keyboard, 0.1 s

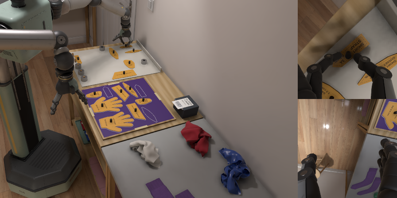R -275 857 964, -1 100 0, 75 0 66, 126, tips 0 -75 145, 23 74 147, 0 74 147, -23 74 147. L -80 1156 2116, 4 97 22, 93 4 -37, 23, tips 0 22 145, 23 -102 129, 0 -19 147, -23 -102 129. Base. Camera 1197, 6 63 77, 100 -10 0

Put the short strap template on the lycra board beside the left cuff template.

L> f3 s1 x10 thumb 0 -1 0 middle 0 1 0
